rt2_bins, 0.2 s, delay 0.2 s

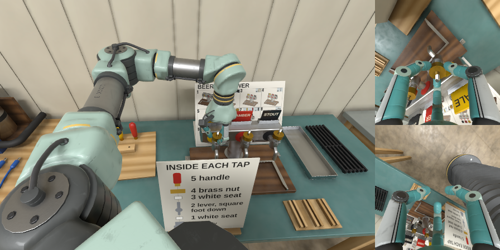R 396 -259 369, 0 0 -100, -79 62 0, 35, tips 0 -25 147, 22 13 147, -22 13 146. L 470 297 221, 0 0 -100, -52 86 0, 30, tips 0 23 146, 20 -11 146, -20 -12 147. Base. Head 45 42. Camera 85 59 670, 52 53 -67, 71 -71 0

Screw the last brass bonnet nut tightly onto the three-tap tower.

0 128 128 128 128 128 128 191 128 128 128 128 128 128 128 128 128 128 128 129 128 128 44 228 128 128 128 128 129 129 128 127 129 128 128 128 128 128
